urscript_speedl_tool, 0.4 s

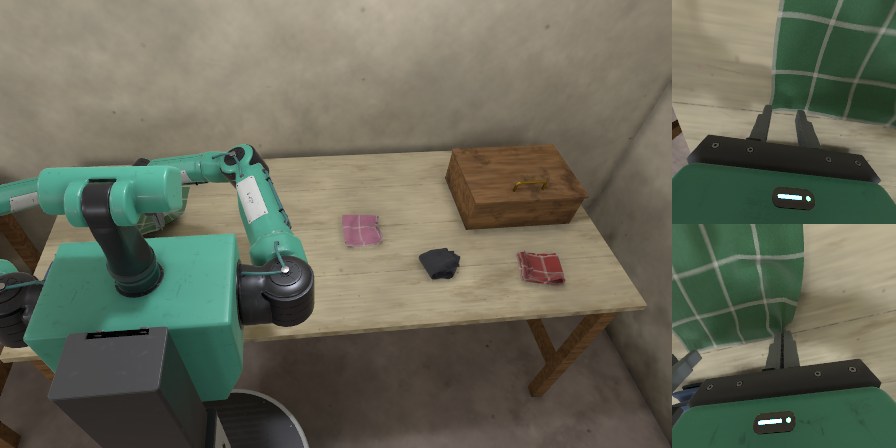R -531 1112 1006, 1 100 0, 100 -1 4, 2. L -711 1128 983, 1 100 0, 100 -1 6, 35. Base. Camera 1169, 3 74 67, 100 -3 0

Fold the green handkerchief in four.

speedl(in_tool([0.000, 0.000, 0.000, 0.00, 0.00, 0.00]), a=5) # right
rq_move(255) # right
speedl(in_tool([-0.006, 0.002, 0.035, 0.00, 0.00, 0.00]), a=5) # left
rq_move(173) # left
set_base([0.000, 0.000, 0.000])
